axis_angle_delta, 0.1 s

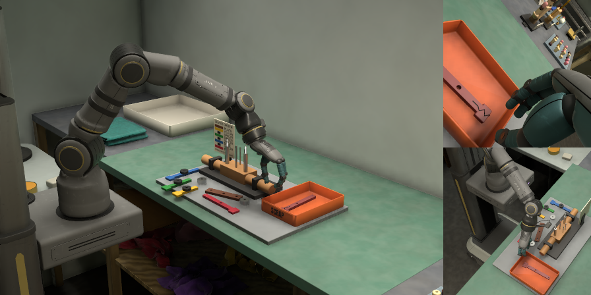R 460 -286 100, 1 0 -100, 12 -99 0, 25, tips 13 21 104, 20 58 106, 5 57 105. Base. Camera -522 -1301 711, 59 73 -34, 78 -63 -1

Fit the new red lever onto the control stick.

position: -4.1 3.1 2.6; rotation: 0.03 0.03 1.00 12.0; thumb: 0.0 0.0 0.0; index: 0.0 0.0 0.0; middle: 0.0 0.0 0.0
base: 0.0 0.0 0.0
